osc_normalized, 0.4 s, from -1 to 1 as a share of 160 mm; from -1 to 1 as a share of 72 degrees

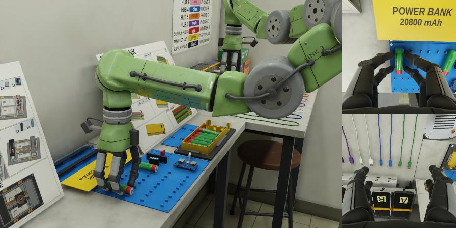R 328 -514 144, 0 0 -100, 0 100 0, 126, tips 18 -74 147, 18 74 147, -18 74 147, -18 -75 146. L 450 188 20, 0 0 -100, -11 -99 0, 23, tips 19 19 146, 18 -19 146, -18 -19 146, -18 19 146. Base. Camera 127 829 420, 29 -90 -31, -95 -31 3

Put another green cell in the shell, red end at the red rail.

[0.000, 0.000, 0.000, 0.000, 0.000, 0.000, -1.00, 0.000, 0.000, 0.000, 0.000, 0.000, 0.000, 0.000, 0.000, 0.000, 0.000, 0.000, 0.000, 0.000, 0.000, -0.021, 0.000, 0.000, 0.000, 0.66, 0.000, -0.006, 0.000, 0.000, 0.007, 0.000, 0.000, 0.006, 0.000, 0.000, -0.007, 0.000, 0.000, 0.000, 0.000]
